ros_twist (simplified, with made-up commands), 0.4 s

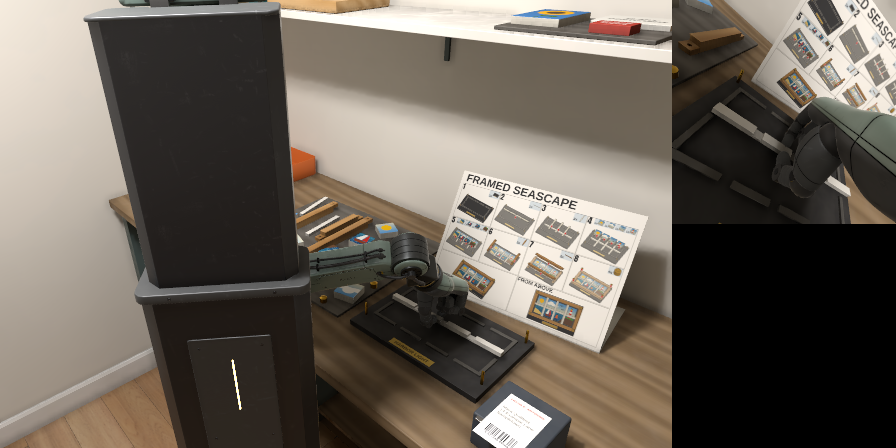R 95 -409 27, -3 -2 -100, 61 -79 0, 2, tips 22 40 128, 24 68 131, 8 54 76, -13 51 67. Base. Camera -825 -137 782, 88 -5 -47, -7 -100 -3

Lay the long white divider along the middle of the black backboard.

twist: {linear: {x: 0.005, y: 0.006, z: -0.011}, angular: {x: 0.12, y: 0.14, z: -0.04}}
gripper: {position: 0.000}
thumb: {thumb_x: 0.000, thumb_y: 0.000, thumb_z: 0.000}
index: {index_x: 0.000, index_y: 0.000, index_z: 0.000}
middle: {middle_x: 0.000, middle_y: 0.000, middle_z: 0.000}
ring: {ring_x: 0.000, ring_y: 0.000, ring_z: 0.000}
cmd_vel: {linear: {x: 0.000, y: 0.000}, angular: {z: 0.000}}
